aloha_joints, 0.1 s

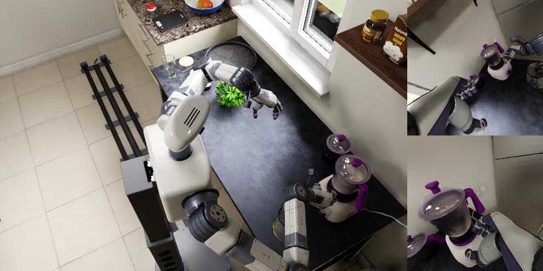R joints 51 41 -75 110 6 -71 145, 609 -116 1036, 53 54 -66, 64 -76 -10, 42, tips 15 18 124, 21 75 126, 4 76 126, -12 76 122, -28 78 109. L joints 71 52 -43 134 72 -99 49, 439 170 1265, 0 0 -100, -94 34 0, 62, tips 15 -8 124, 21 -85 125, 4 -86 125, -12 -86 121, -28 -88 110. Torso joints 849. Base. Camera -18 -631 2359, 14 58 -80, 95 -30 -5
[1.241, 0.911, -0.751, 2.331, 1.264, -1.727, 0.861, 0.65, 0.015, -0.008, 0.124, 0.021, -0.085, 0.125, 0.004, -0.086, 0.125, -0.012, -0.086, 0.121, -0.028, -0.088, 0.110, 0.888, 0.707, -1.313, 1.914, 0.112, -1.240, 2.530, 0.44, 0.015, 0.018, 0.124, 0.021, 0.075, 0.126, 0.004, 0.076, 0.126, -0.012, 0.076, 0.122, -0.028, 0.078, 0.109, 0.849, 0.000, 0.000, 0.000]

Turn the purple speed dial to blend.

[1.241, 0.912, -0.750, 2.331, 1.265, -1.726, 0.861, 0.65, 0.015, -0.007, 0.124, 0.021, -0.086, 0.125, 0.003, -0.085, 0.125, -0.012, -0.086, 0.121, -0.028, -0.088, 0.110, 0.875, 0.513, -1.371, 1.813, 0.062, -1.506, 2.546, 0.44, 0.015, 0.018, 0.124, 0.021, 0.075, 0.126, 0.004, 0.075, 0.126, -0.012, 0.076, 0.122, -0.028, 0.078, 0.109, 0.849, 0.000, 0.000, 0.000]
